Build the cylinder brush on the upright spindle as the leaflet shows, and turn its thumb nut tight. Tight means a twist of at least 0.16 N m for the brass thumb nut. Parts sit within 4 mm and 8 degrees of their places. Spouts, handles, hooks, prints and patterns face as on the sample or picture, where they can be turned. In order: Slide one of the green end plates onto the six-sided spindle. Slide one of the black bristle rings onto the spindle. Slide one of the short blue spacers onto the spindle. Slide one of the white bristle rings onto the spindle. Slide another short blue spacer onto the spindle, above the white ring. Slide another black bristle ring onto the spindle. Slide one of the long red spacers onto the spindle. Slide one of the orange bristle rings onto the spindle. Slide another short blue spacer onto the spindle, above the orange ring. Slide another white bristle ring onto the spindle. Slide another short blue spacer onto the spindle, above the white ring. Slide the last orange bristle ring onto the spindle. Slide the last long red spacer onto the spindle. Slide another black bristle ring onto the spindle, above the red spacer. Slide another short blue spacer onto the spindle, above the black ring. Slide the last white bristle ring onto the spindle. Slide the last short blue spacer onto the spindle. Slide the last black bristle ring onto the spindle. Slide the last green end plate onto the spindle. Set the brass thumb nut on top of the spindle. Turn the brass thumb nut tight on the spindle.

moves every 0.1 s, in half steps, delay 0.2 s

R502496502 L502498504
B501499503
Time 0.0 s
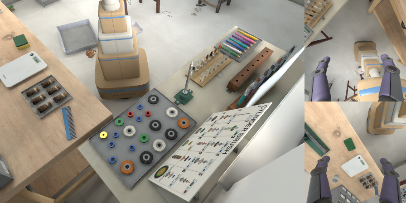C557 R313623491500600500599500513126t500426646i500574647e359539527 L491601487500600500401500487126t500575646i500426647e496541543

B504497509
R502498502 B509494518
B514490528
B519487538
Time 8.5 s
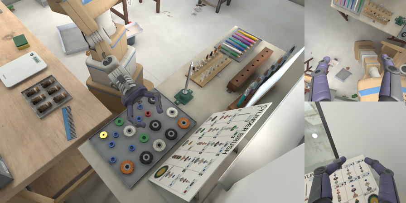C557 R497632322552482417422531445046t500468646i500531646e433646432 L545581510500600500463500407126t500575646i500426647e497520542

R495606526515488533500
R489608528517490533500
R481614529516490535500
R475610529516492535500
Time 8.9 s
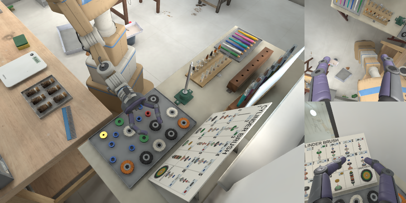C557 R497655327561504421422518441046t500468646i500531646e426649433 L545581510500600500463500407126t500575646i500426647e497520542

R473598527515492533500
R473582525513494527500
R475568521509494522500
R479548517507496516500
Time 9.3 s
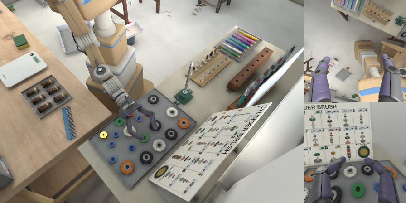C557 R492679333562527426422506437046t500468646i500531646e421650434 L545581510500600500463500407126t500575646i500426647e497520542

R483532513505498512500
R492516508
hold
hold
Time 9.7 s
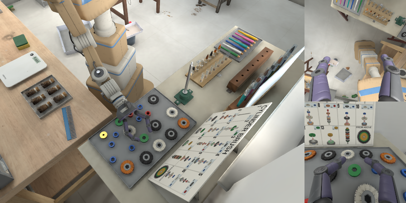C557 R488689336560537429423500436046t500468646i500531646e418650434 L545581510500600500463500407126t500575646i500426647e497520542

hold
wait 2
R498492504
hold
hold
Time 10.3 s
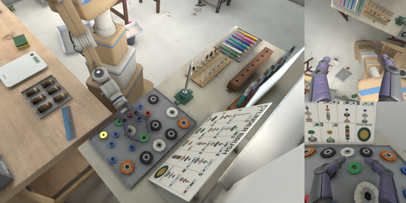C557 R488689336560537429423500436046t500468646i500531646e418650434 L545581510500600500463500407126t500575646i500426647e497520542

hold
R500510504
R500522506
R500524504
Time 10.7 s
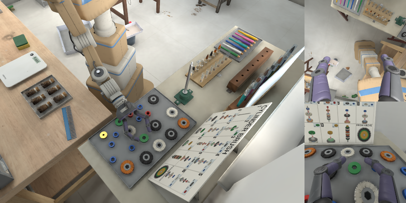C557 R488689336560537429423500436046t500468646i500531646e418650434 L545581510500600500463500407126t500575646i500426647e497520542

R498520504
R498518502
R498514502
R500506502
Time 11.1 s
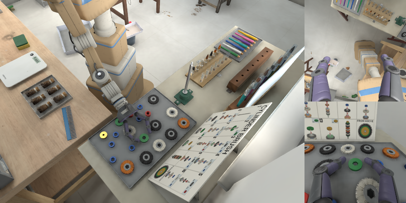C557 R488695337560537429423500436046t500468646i500531646e419650433 L545581510500600500463500407126t500575646i500426647e497520542

hold
R498498502
Rt500504500i500495500
hold
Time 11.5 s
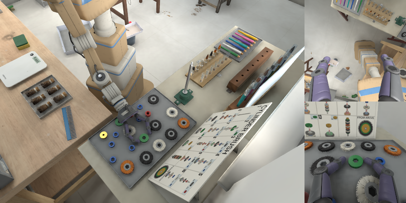C557 R488697337560537429423500436046t500468646i500531646e419650432 L545581510500600500463500407126t500575646i500426647e497520542

Rt500504500
Rt500504500i500495500
Rt500504500
Rt500501500i500498500
Rt500504499i500494498
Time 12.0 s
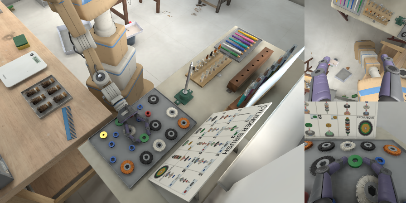C557 R488697337560537429423500436036t500473646i500526647e419650432 L545581510500600500463500407126t500575646i500426647e497520542

Rt500507498i500488497
hold
Rt500508498i500488497
Rt500509498i500488497
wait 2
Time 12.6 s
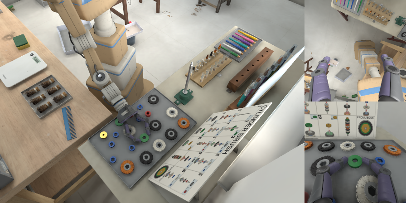C557 R488697337560537429423500436034t500474646i500525646e419650432 L545581510500600500463500407126t500575646i500426647e497520542

R500490502t500507498i500490497
R500480502t500504499i500494499
R500464502
R502448506500498500500t500502500i500497500
R517434523500494500500t500503500i500496500
R534426542500492500500t500502501i500499501
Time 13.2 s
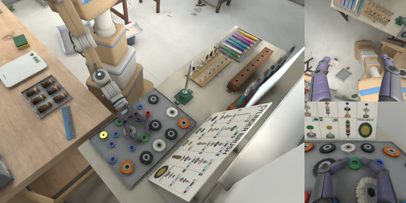C557 R488692337560537429424500436024t500478645i500519645e418650435 L545581510500600500463500407126t500575646i500426647e497520542

R530442537500494500500t500502501i500498501e505498522
R517468521500496500500t500503501i500498501
Rt500504501i500497501
R498498500t500505500i500496500
